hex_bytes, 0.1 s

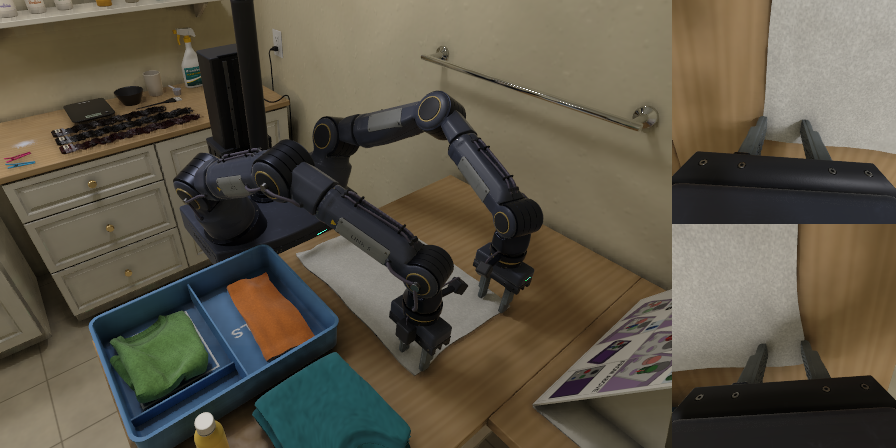R 152 717 516, 1 100 -1, 60 -1 -80, 44. L 348 717 661, 1 100 -1, -60 1 80, 44. Base. Camera 733, 0 61 79, 100 0 0

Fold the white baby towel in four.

80782D7FA7D380F8009A87FB7D77FC8248117FF992800800800
